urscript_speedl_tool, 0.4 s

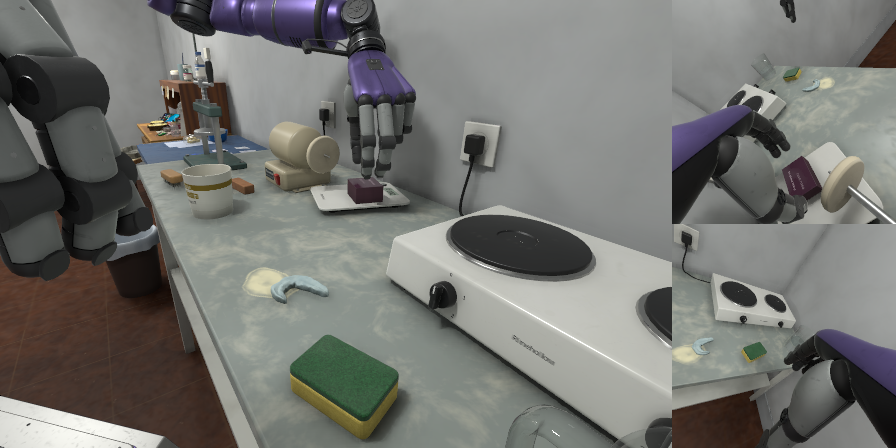R -232 76 218, 0 100 0, 98 0 -22, 168, tips 26 -19 216, 37 182 218, 7 183 219, -22 184 213, -49 181 180. L 68 197 811, 0 100 0, -22 0 98, 97, tips 27 -20 217, 41 -143 219, 11 -143 219, -17 -70 115, -37 -68 104. Camera 306, 0 40 91, 100 0 0

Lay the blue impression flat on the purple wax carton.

speedl(in_tool([0.000, 0.000, 0.000, 0.00, 0.00, 0.00]), a=5) # right
rq_move(0) # right
set_thumb([0.000, 0.000, 0.000]) # right
set_index([0.000, 0.000, 0.000]) # right
set_middle([0.000, 0.000, 0.000]) # right
set_ring([0.000, 0.000, 0.000]) # right
set_little([0.000, 0.000, 0.000]) # right
speedl(in_tool([0.000, 0.000, 0.000, 0.00, 0.00, 0.00]), a=5) # left
rq_move(99) # left
set_thumb([0.000, 0.053, 0.006]) # left
set_index([-0.020, -0.062, 0.006]) # left
set_middle([-0.007, 0.133, -0.091]) # left
set_ring([0.000, 0.000, 0.000]) # left
set_little([0.000, 0.000, 0.000]) # left
